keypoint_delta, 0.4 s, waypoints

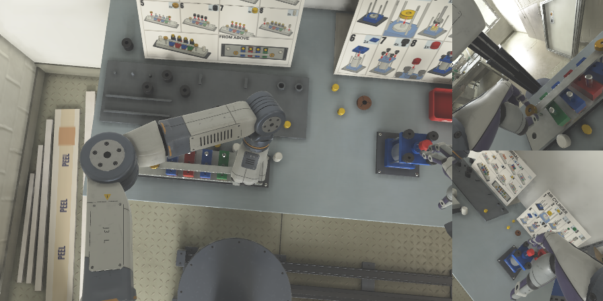R 467 845 72, 0 100 0, -22 0 98, 96, tips 15 -12 123, 21 106 124, 4 106 125, -13 107 122, -28 104 102. L 50 979 102, 0 100 -1, 24 1 97, 10, tips 22 -30 124, 15 -64 125, 7 -45 63, -10 -43 56, -22 -42 51. Camera 1078, 1 99 16, 100 -1 0

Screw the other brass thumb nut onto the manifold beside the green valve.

R500500500t500500500i500500500m500500500r500500500l500500500 L500499500502500504499500496t500504500i500497500m500500500r500500500l501500500
